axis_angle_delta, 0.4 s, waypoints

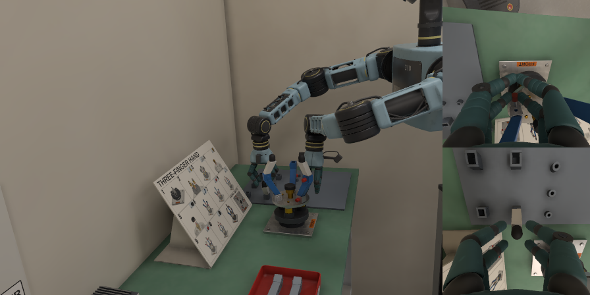R 558 -192 93, -1 -2 -100, -94 35 0, 29, tips 19 -22 131, 19 23 131, -19 22 131, -19 -22 131. L 408 -31 116, 12 12 -99, 33 93 15, 0, tips 19 5 130, 19 -5 130, -19 -14 131, -19 9 131. Base. Camera 645 1218 674, 4 -96 -29, -100 -1 -10

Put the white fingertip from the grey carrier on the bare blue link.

right position: -0.1 0.0 -2.9; rotation: 0.40 -0.92 0.00 0.5; gripper: 2.9; thumb: 0.0 0.0 0.0; index: 0.0 0.0 0.0; ring: 0.0 0.0 0.0
left position: 1.0 -0.2 0.1; rotation: -0.16 -0.99 0.00 1.1; gripper: 0.0; thumb: 0.0 -1.0 -0.5; index: 0.0 1.5 -0.9; middle: 0.0 1.9 -0.9; ring: 0.0 -2.0 -1.0
base: 0.0 0.0 0.0
